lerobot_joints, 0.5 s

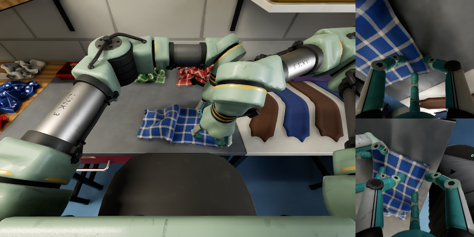R joints 104 29 -89 144 -123 111 98, 330 -107 833, 22 -1 -98, -92 33 -21, 50, tips 0 -33 147, 28 16 147, -28 17 147. L joints 97 -6 -93 80 -116 107 44, 450 -129 798, -1 0 -100, 99 -13 -1, 43, tips 0 29 146, 25 -14 147, -26 -15 147. Torso joints 176. Base. Head 0 52. Camera 101 -2 1205, 62 0 -79, 0 -100 0
{"right_j1.pos": 104.0, "right_j2.pos": 28.9, "right_j3.pos": -88.6, "right_j4.pos": 144.2, "right_j5.pos": -123.4, "right_j6.pos": 110.8, "right_j7.pos": 98.4, "right_grip.pos": 35, "right_thumb_x.pos": 0.0, "right_thumb_y.pos": -32.8, "right_thumb_z.pos": 146.9, "right_index_x.pos": 28.3, "right_index_y.pos": 16.5, "right_index_z.pos": 147.1, "right_middle_x.pos": -28.4, "right_middle_y.pos": 16.7, "right_middle_z.pos": 147.1, "left_j1.pos": 96.9, "left_j2.pos": -6.4, "left_j3.pos": -92.6, "left_j4.pos": 79.8, "left_j5.pos": -116.5, "left_j6.pos": 106.8, "left_j7.pos": 44.3, "left_grip.pos": 30, "left_thumb_x.pos": 0.0, "left_thumb_y.pos": 29.2, "left_thumb_z.pos": 146.5, "left_index_x.pos": 25.4, "left_index_y.pos": -14.5, "left_index_z.pos": 146.7, "left_middle_x.pos": -25.8, "left_middle_y.pos": -15.0, "left_middle_z.pos": 146.5, "t1.pos": 175.8, "forward.pos": 0.0, "left.pos": 0.0, "turn_left.pos": 0.0, "pan.pos": -0.1, "tilt.pos": 51.5}

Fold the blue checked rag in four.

{"right_j1.pos": 104.0, "right_j2.pos": 29.1, "right_j3.pos": -88.7, "right_j4.pos": 144.0, "right_j5.pos": -123.4, "right_j6.pos": 110.7, "right_j7.pos": 98.1, "right_grip.pos": 35, "right_thumb_x.pos": 0.0, "right_thumb_y.pos": -32.0, "right_thumb_z.pos": 146.8, "right_index_x.pos": 27.9, "right_index_y.pos": 16.5, "right_index_z.pos": 147.0, "right_middle_x.pos": -28.4, "right_middle_y.pos": 16.9, "right_middle_z.pos": 147.0, "left_j1.pos": 96.0, "left_j2.pos": -6.5, "left_j3.pos": -93.1, "left_j4.pos": 79.6, "left_j5.pos": -116.9, "left_j6.pos": 106.1, "left_j7.pos": 44.6, "left_grip.pos": 23, "left_thumb_x.pos": 0.0, "left_thumb_y.pos": 22.2, "left_thumb_z.pos": 144.5, "left_index_x.pos": 16.7, "left_index_y.pos": -9.7, "left_index_z.pos": 143.4, "left_middle_x.pos": -17.5, "left_middle_y.pos": -10.3, "left_middle_z.pos": 143.4, "t1.pos": 175.7, "forward.pos": 0.0, "left.pos": 0.0, "turn_left.pos": 0.0, "pan.pos": -0.1, "tilt.pos": 51.5}
